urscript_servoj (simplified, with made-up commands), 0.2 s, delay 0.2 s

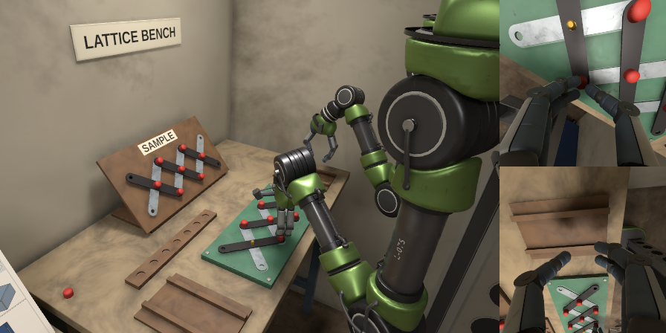R joints 35 -5 141 22 -101 156, 374 -376 95, -1 0 -100, -100 -1 1, 35, tips 0 -26 145, 12 25 146, -12 26 147. L joints -32 -9 135 17 -91 158, 348 18 43, -3 3 -100, 51 -86 -4, 6, tips 0 12 145, 12 -11 146, -12 -11 146. Torso joints 566. Base. Camera 119 702 613, 39 -79 -47, -88 -46 5
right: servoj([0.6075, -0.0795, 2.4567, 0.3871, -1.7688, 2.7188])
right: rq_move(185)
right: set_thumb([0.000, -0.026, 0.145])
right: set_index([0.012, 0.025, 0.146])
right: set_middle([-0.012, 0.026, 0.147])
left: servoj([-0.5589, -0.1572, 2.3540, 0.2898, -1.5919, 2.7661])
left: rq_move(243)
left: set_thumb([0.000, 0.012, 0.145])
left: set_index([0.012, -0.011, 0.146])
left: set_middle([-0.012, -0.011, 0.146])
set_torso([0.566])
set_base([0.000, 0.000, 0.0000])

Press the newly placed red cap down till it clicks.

right: servoj([0.6074, -0.0784, 2.4550, 0.3871, -1.7687, 2.7188])
right: set_index([0.012, 0.024, 0.147])
right: set_middle([-0.012, 0.025, 0.147])
left: servoj([-0.5594, -0.1698, 2.3321, 0.2896, -1.5600, 2.7566])
left: rq_move(255)
left: set_thumb([0.000, 0.006, 0.143])
left: set_index([0.012, -0.007, 0.144])
left: set_middle([-0.012, -0.006, 0.144])
set_base([0.000, 0.000, -0.0003])
